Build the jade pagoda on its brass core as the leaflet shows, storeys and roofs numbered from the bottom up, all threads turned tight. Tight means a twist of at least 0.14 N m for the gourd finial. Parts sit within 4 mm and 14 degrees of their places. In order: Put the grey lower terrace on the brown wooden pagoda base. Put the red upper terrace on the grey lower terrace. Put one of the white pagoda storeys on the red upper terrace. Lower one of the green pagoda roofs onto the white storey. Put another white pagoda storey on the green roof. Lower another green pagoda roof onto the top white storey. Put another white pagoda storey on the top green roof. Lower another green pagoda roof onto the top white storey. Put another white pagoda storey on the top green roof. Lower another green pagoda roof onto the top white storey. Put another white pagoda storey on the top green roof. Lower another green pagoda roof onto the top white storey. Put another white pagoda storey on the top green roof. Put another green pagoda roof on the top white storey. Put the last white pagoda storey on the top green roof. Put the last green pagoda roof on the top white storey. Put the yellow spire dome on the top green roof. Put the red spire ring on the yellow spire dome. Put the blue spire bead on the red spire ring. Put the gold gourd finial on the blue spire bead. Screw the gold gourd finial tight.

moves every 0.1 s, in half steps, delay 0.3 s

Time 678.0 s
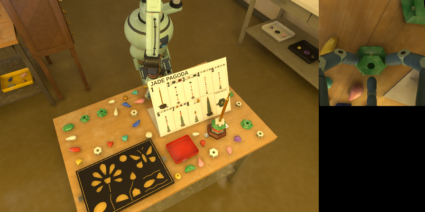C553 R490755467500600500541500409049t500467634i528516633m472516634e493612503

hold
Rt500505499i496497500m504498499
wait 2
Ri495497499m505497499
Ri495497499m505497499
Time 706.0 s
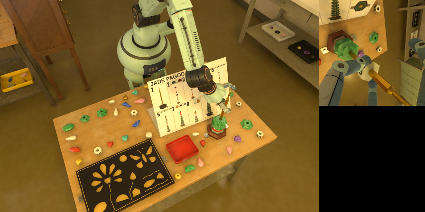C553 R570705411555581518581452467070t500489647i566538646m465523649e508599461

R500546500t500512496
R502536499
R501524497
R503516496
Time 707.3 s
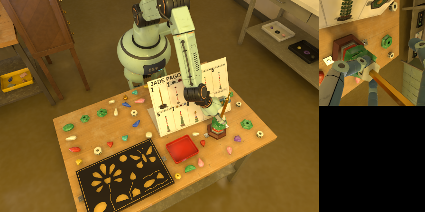C553 R570725411555581518581452467071t500489647i566538646m463524649e512610453

R476472491t500478502i492495500m492503499
R466462489t500474501i492495500
R465460492t500473500i492495500m493502499
R471460498501502502500t500480498i491495500
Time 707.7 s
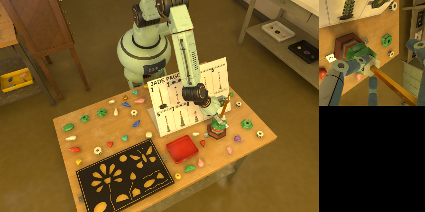C553 R568723410556581518581452467071t500486648i561536646m462525648e511608453

R474450515500504504500t500485498i492495500m498500499
R478434533499506507500t500490498i494497500
R481414549498510510500t500494498
R484402565497512512500t500497499
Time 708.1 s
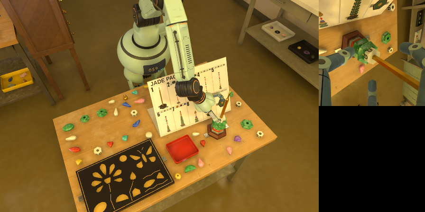C553 R560714409555582517581452466090t500455649i552530646m454528647e506603456

R489396576496512515500
R497396579499512516500t500499500
R510406577499512516500
R521424572500512513500
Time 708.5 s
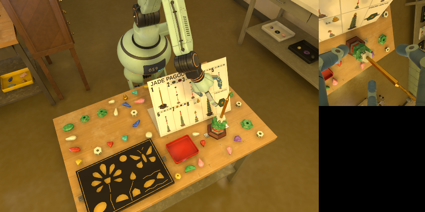C553 R556695420550586510582457461092t500447647i547528646m453527647e502587472

R533448560501510511500
R543472544501508511500
R554502525501508511500
R563528508501510511500
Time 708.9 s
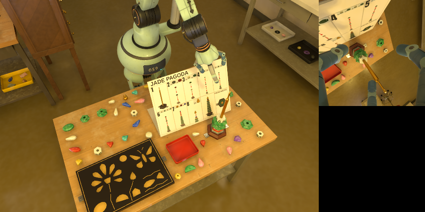C553 R559677436541591504582465454092t500446647i547528646m453527647e496575495

R574556492501512511500
R580578478500514513500
R580592467501516515500
R579600461501516517500
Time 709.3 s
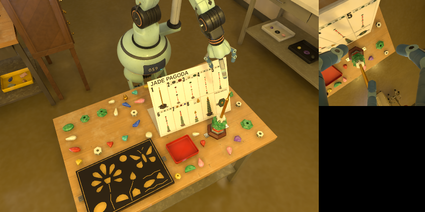C553 R570679440533594501581472448093t500446647i547528646m453527647e499575497

R574604456501516517500
R569604454501516515500
R567606451501516515500
R565604450501516515500
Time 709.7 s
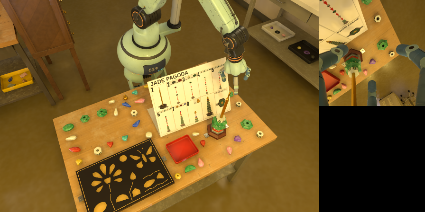C553 R587699433521598500577483439093t500446647i547528646m453527647e518587483

R563604450500514513500
R559602452501512513500
R547588460500510509500
R538570469501508506500
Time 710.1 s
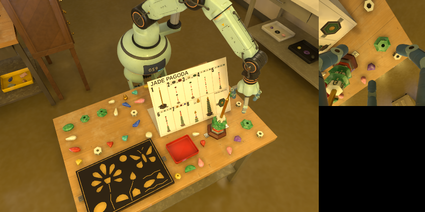C553 R601722423508600499571494430093t500446647i547528646m453527647e537609471

R528548480500506504500
R517532490
R509514496
hold
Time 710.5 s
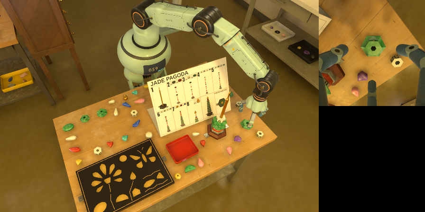C553 R611738416501600500567500426093t500446647i547528646m453527647e549637464

R500500500
hold
R500502500t500506500i494496500m505497500
R499510503t500512498i489493498m510494498
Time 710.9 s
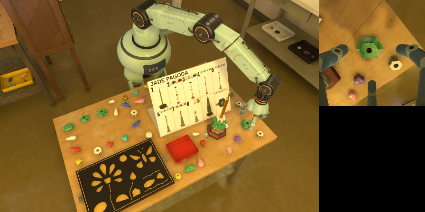C553 R613742414500600500566500425093t500446647i547528646m453527647e550644464

R496518506t500512497i489494497m510494497
R497522508t500511493i489494493m510494493
R498522505t500511490i489494488m512493487
R499522503500498500500t500510491i495497496m506496495
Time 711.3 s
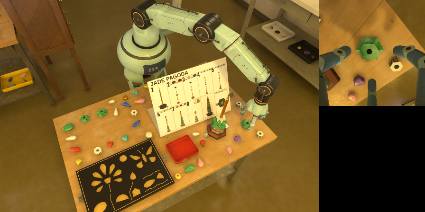C553 R613744415500600500566500425077t500454646i540523645m459524646e550644464

R498522501t500506498i497498499m504498499
R500522500t500497502i498499496m502499496
R500520500t500498500m502498495
R501518502t500500496
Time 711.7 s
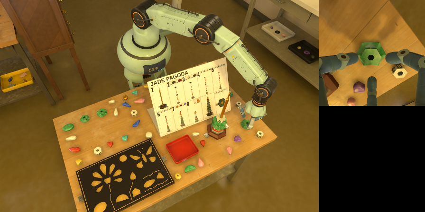C553 R612748416500600500566500425051t500468636i530517637m471517636e551646464

R500516500t500503496i501500500m499500500
R500514500t500504497i496498498m504498498
R500512500t500501500i499499500m501500500
R500510500t500501500i496498498m504498498
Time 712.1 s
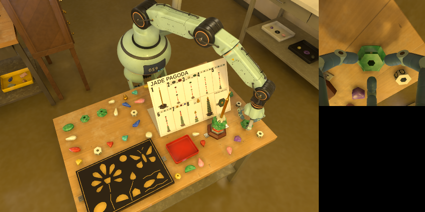C553 R612753416500600500566500425048t500467635i527516632m473515633e551649463

R500510500t500499500i502501501m498501501
R500508500t500500499
R500506500
hold
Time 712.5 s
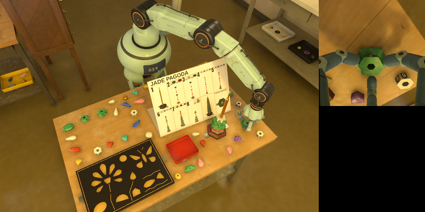C553 R612755416500600500566500425043t500469634i525514632m475514632e552651463

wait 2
Rt500504500i496497500m505497500
hold
Ri495497500
R500502500t500506500i495498500m505497500
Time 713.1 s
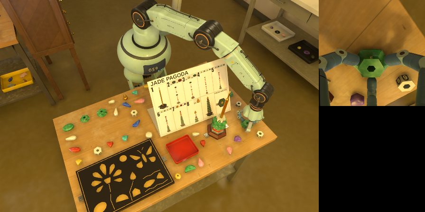C553 R612756416500600500566500425046t500469633i527516633m473515633e552652463

Ri495498500m505497500
Ri499500500
Rt500501499i497498498m503498498
Rt500503497i494496496m506497496
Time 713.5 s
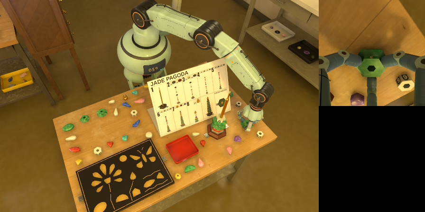C553 R612756416500600500566500425037t500473633i522513633m477513633e552652463

Rt500505496i492495494m508495494
Rt500505497i492496495
R500498500i493496496m507496496
R500490500
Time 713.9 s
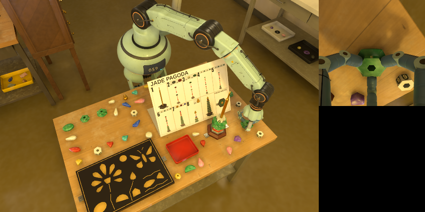C553 R612756416500600500566500425035t500474633i522512633m478512633e552652463

R500476500
R500462500
R501446502500494500500
R503426501500484500500
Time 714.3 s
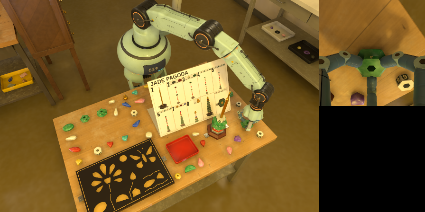C553 R612755416500600500566500425033t500474632i521512632m479512632e552651463

R504404500501470502500
R505384497501458502500
R502372495500450500500
R493372490500444500500
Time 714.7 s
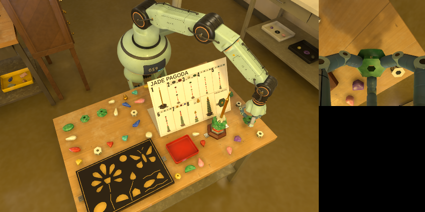C553 R613744416500600500570499429033t500474632i521512632m479512632e550643464

R479372483501440502500
R466374479501440502500
R453382476501440502500
R440388471499440503500
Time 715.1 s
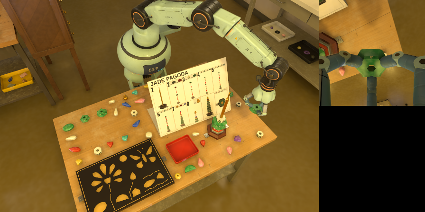C553 R613717415501600500591499459033t500474632i521512632m479512632e547629466

R427398468498442501500
R416410467500446500500
R414430472501454502500
R419452478501462502500
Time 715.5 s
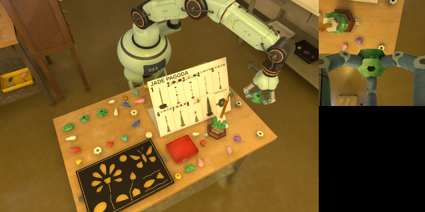C553 R603691409500600500600500504033t500474632i521512632m479512632e539616467

R435474484499474503500
R452490492499484503500
R472498498501492502500
R490500498
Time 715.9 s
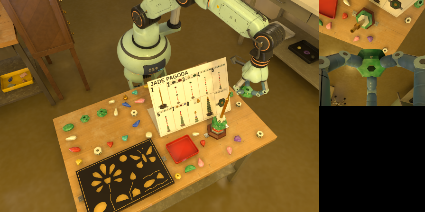C553 R585675403501600500592499538033t500474632i521512632m479512632e527603468

hold
R500500500
hold
hold
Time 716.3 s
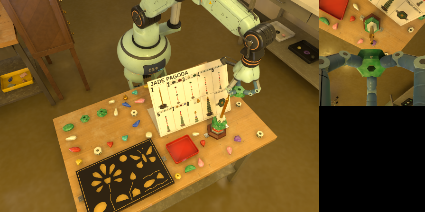C553 R578674402500600500589500546033t500474632i521512632m479512632e523600468

R492502506
R482504513
R475506518
R474508519
R480510514
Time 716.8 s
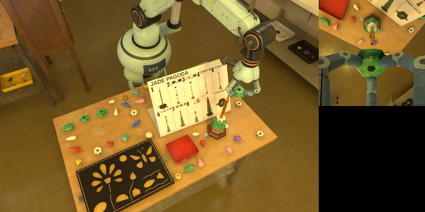C553 R578674402500600500589500545033t500474632i521512632m479512632e523599469

R486512509500498500500
R494516505
R498518501
R500524500
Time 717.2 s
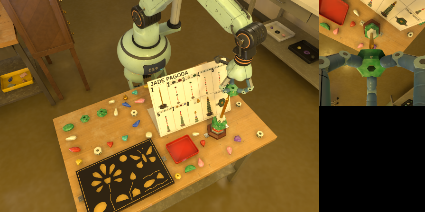C553 R573676406500600500589500545033t500474632i521512632m479512632e519595472

R502528499
R502534499
R500538500
R500532500
